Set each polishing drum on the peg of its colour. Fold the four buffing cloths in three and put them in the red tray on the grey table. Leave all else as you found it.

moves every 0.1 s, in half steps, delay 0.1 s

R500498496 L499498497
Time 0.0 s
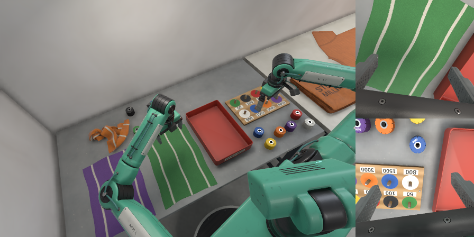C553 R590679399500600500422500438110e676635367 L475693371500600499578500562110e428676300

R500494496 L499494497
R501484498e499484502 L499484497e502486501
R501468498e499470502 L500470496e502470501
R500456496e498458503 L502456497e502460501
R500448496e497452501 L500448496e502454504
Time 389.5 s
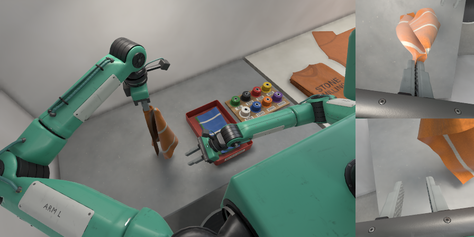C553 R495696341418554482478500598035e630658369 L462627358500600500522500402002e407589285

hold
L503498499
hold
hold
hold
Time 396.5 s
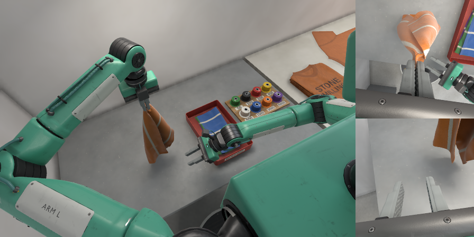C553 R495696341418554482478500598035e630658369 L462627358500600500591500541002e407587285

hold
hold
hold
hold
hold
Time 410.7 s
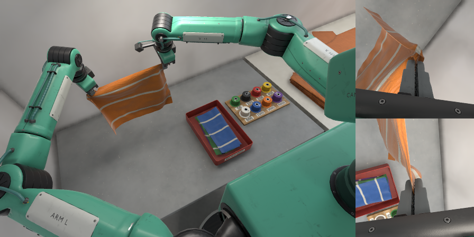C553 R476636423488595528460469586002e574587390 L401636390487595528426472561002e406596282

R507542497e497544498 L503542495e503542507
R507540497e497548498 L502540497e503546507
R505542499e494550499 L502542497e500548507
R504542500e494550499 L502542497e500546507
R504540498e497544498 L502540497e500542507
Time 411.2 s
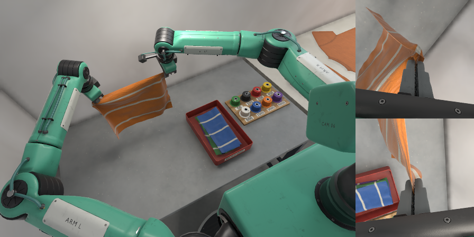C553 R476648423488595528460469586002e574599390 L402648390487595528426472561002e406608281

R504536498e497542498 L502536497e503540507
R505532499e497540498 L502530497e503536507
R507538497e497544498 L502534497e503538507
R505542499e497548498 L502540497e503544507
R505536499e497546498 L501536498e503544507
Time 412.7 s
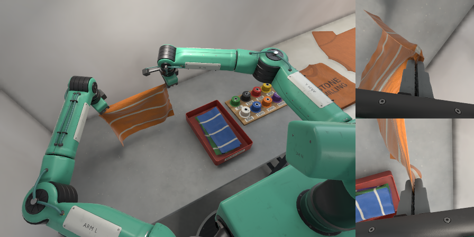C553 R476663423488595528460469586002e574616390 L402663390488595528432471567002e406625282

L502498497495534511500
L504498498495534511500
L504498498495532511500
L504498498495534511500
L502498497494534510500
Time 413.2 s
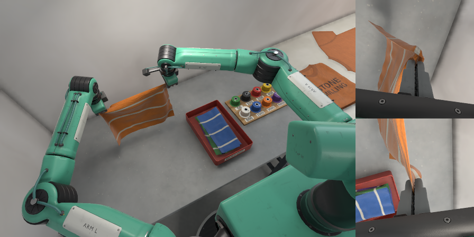C553 R476663423488595528460469586002e574616390 L402663390487595529457469585002e406625282

L502500497494534510500
R504500498 L504498498495534511500e503492507
L504498498495534511500
L504498498495534511500
L504498498495534511500
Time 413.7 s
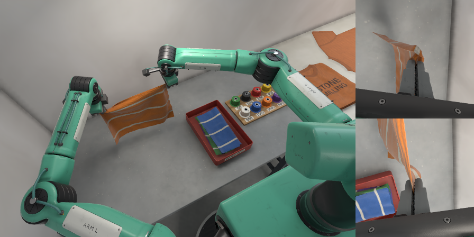C553 R476663423488595528460469587002e574617390 L402663390488595528489470595002e406624281

L504498498495534511500
L503496499495532511500
L503498499495524509500
L504498498497516505500
L504498498499510502500
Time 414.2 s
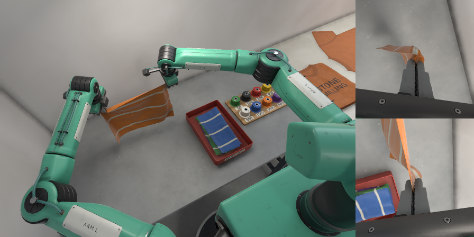C553 R476663423488595528460469587002e574617390 L402663390487595528517474595002e406624282

hold
hold
hold
hold
hold
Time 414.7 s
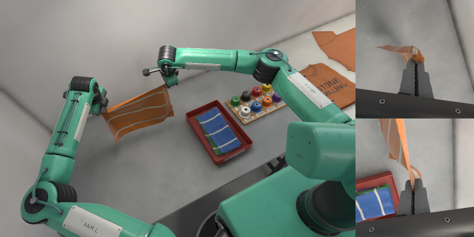C553 R476663423488595528460469587002e574617390 L402663390488595528520474595002e406624282

hold
hold
hold
hold
hold
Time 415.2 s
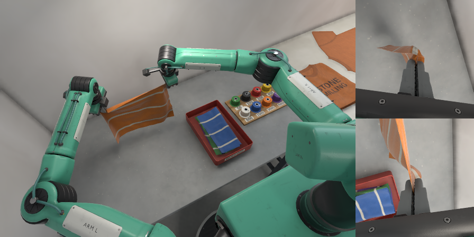C553 R476663423488595528460469587002e574617390 L402663390488595528520474595002e406624282

hold
R512498484497500501500 L510496483497498501500
R520498468494500499500 L518496466494498499500
R527498451490500497500 L526496450490496497500
R532498440489500495500 L530498439490496494500e491492476
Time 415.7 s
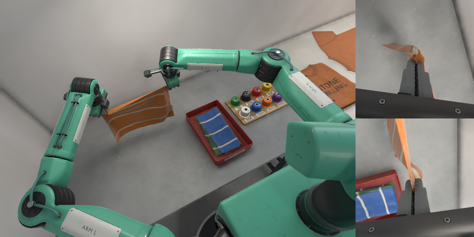C553 R478664419488596525460472587002e576617390 L405663385488596525518477596002e405624280

R535500435488500493500 L531498434488496493500
R536500433488500493500 L533498434487496494500
R535500435487500494500 L533500434485494493500
R536500437485500493500 L533500434485494493500
R537500436485500493500 L533498434485496493500
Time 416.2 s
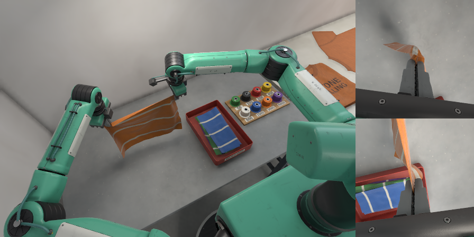C553 R486664401493599515459484590002e582617393 L413663368493599514513486598002e402623270

R535500435487500494500 L533500434485496493500
R535500435487500494500 L533500434485494493500
R535502435485500493500e505506503 L533502434487492494500e496496472
R535502435485500493500e510512503 L533502434487492494500
R537504436487500494500 L534504432485492493500
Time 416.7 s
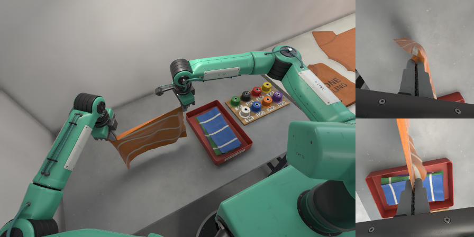C553 R496664382499600501459498591002e587618395 L422664349499600502506498600002e400623259

R537504436487500494500 L533504434485492493500
R535504435485500493500 L533504434484492495500
R535504435485500493500 L533504434484492495500
R536504437487500494500 L533506434487490494500
R535512439487500494500 L533512438487490494500
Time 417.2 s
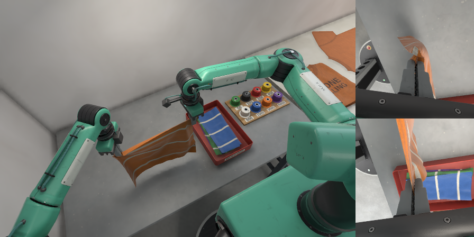C553 R504666367504599491459510591002e590621395 L430665333504599491500509600002e400624252

R529524448489500495500 L528524447488488497500e500502477
R516540474 L514540473491484499500
R501550503 L500550504496478502500
R489546530 L487546532500474504500
R480536549 L481536547501474505500
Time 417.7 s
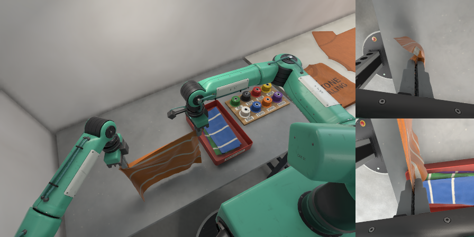C553 R507675360507599485459516590002e591628396 L433675327507599485485516598002e400626247

R478536552503500502500 L478536552501474505500
R479538550 L479540550501472505500
R480540549505500503500 L479542546503472507500
R482544545505500503500 L480544544505472508500
R482548545507500504500 L482546545505472508500
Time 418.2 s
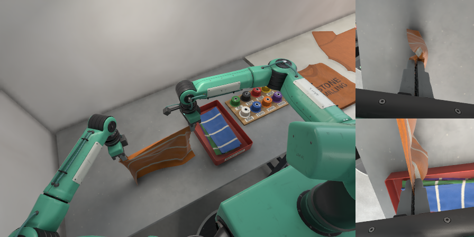C553 R501686373506599487459514590002e589632395 L427686340506599488460514591002e400630256

R481548547507500504500 L482548545503472507500e507514539
R482548545505500503500 L481548547504472505500e507510539
R480546544505500503500 L480548544506472506500
R480546544505500503500 L480548544506472506500
R482546545505500503500 L481546542504472505500
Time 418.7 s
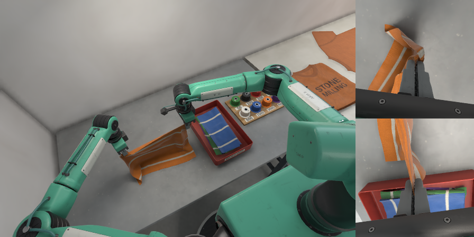C553 R495699386503600492459509591002e586638394 L421699352504600493438508578002e401634264

R482548545505500503500 L481546542504474505500
R482548545505500503500 L483548543504476505500
R481548542505498503500 L483548543504476505500
R481548542505498503500 L481548542504476505500
R480548544505500503500 L482548541505476503500
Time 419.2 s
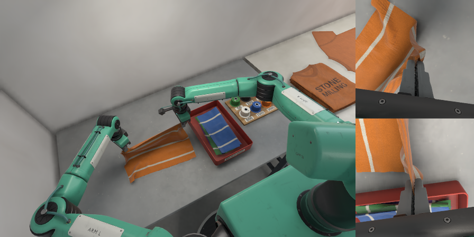C553 R490713397502600496458505591002e581644391 L416712364502600496421504561002e404640274

R481548542505500503500 L482548541505476503500
R483548543506500501500 L481546542505476503500
R481548542505500503500 L484546542503478502500e524522545
R481548542503500502500 L485546540502478504500e527522552
R484546542 L486546538502480504500e529522553
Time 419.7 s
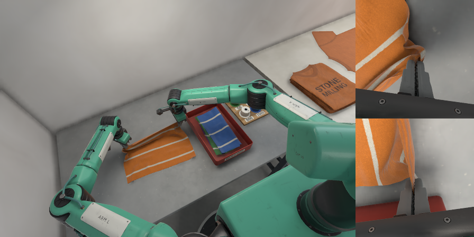C553 R484726409500600499459501591002e573650387 L410726376501600499410501543002e409646284

R487538532 L489536530502486501500e527524544
R492524521 L492522521502490501500
R497510510 L497510510
hold
hold
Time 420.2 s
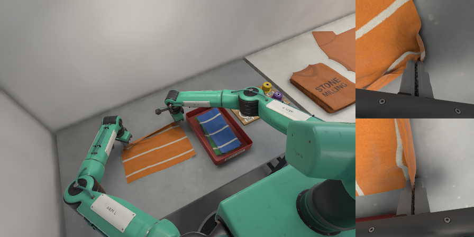C553 R481734415500600500459500591002e564654381 L407734382500600500406500533002e414651292

hold
hold
R501492503502500501500 L501492503
R500484507 L499484506
R500478512503500502500 L497476510
R498476515503500502500 L494476513
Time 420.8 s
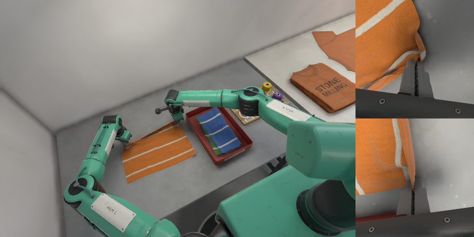C553 R481733416500600501459499591002e564653381 L407732383500600500406500534002e414650293

R495482520505500503500 L491480518500498500500
R494490522505500503500 L489488522500496500500
R493500524505500503500 L488500523499494502500
R493506524505500503500 L489508522499494502500
R496508519 L492508516500494500500
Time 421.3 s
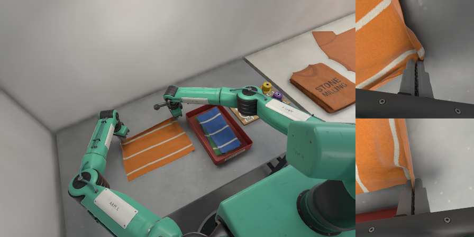C553 R478730422498600504459495591002e561652380 L404729388500600500405500531002e417650298

R498504511 L494504510
R502500504503500499500 L498500503
hold
hold
hold
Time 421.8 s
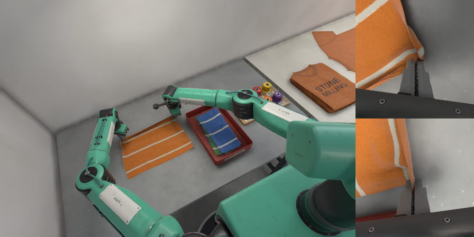C553 R477732425498600506459493591002e557652377 L402731391501600500404501529002e420651302

hold
L500500500499488502500
L499502502499478502500
L499502502500474500500
L497502501500476500515
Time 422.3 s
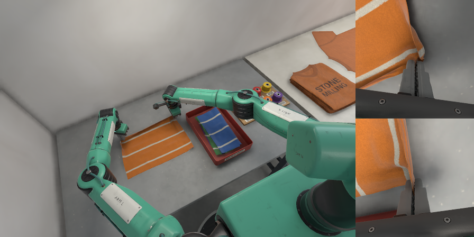C553 R477732425498600506459493591002e557652377 L402732392500600500402500519002e421651303

L494502499502486501509
L493500500502496501511
L491496499
L491496499499500502511
L491496499
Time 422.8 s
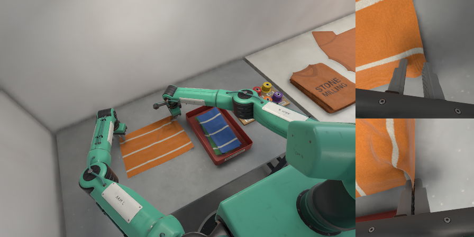C553 R477732425498600506459493591002e557652377 L399732392500600500400500510033e422652304

L493494500500500500500
L496484500
L500472500
L500456500e498476508
L502446501
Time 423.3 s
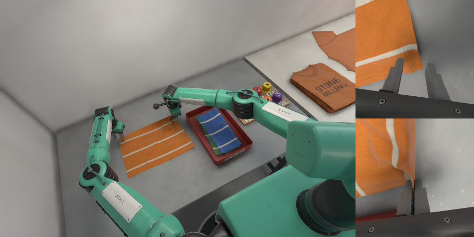C553 R477732425498600506459493591002e557652377 L397729393500600500400500510034e422651305

L502442501
L502446501
L502456501
L504470500
L504484498
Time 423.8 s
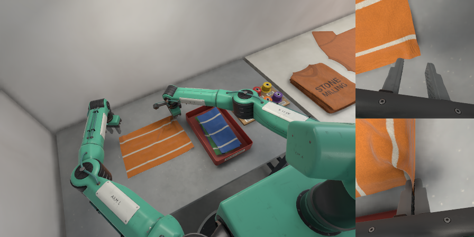C553 R477732425498600506459493591002e557652377 L397716393500600500400500510034e419644304

hold
L503496499
hold
hold
R506500501503500502500
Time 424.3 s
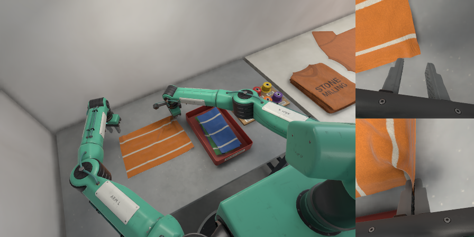C553 R477732425498600506459493591002e557652377 L397715394500600500400500510034e419643304

R509502505505500503500
R511504509507500504500
R509504508507500504514
R505500510503500502512
R500496512502500501518
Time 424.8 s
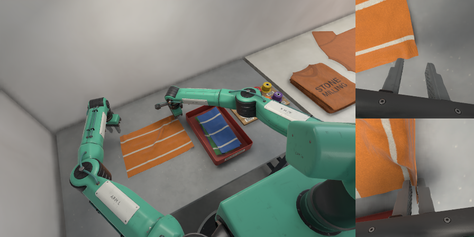C553 R479733428495599511459488590015e561653379 L397715394500600500400500510034e419643304

R495494511
R497496512500500500526
R497496510
R499494509
R502482504
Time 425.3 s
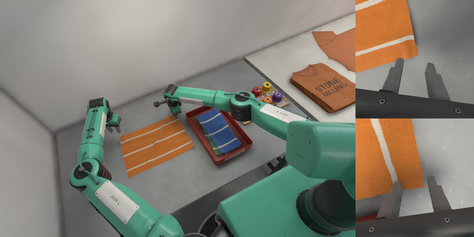C553 R476733432495599511459488590040e554653374 L397715394500600500400500510034e419643304

R505470499
R508458498
R508448495
R508444495
R505444496
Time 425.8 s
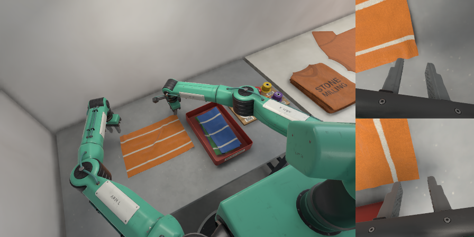C553 R477723432495599511459488590040e557648378 L397715394500600500400500510034e419643304

R502456497
R504470498
R505484496
hold
hold
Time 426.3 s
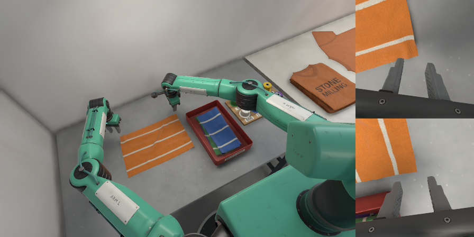C553 R477715432495599511459488590040e560643381 L397715394500600500400500510034e419643304

R504498498
R505498496500498500500 L504496498500502500500
R506496487500494500500 L505496499500508500500
R510494476498488499500 L507494500500516500500
R514492462497482498500 L509492501500526500500
R516492454497476498500 L512490500500534500500
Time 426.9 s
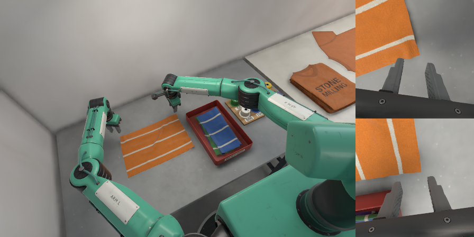C553 R478714429495599510453489588040e562643383 L397714394500600500402501518034e419643304

R518490450497474498500 L513490501502536501500
R519490449498474496500 L512492500502536501503
R517492449496474495500 L511492502500536500500e510494515
R517492449495476497500 L511492502500536500500
R517492449495476497500 L512490503500536500500
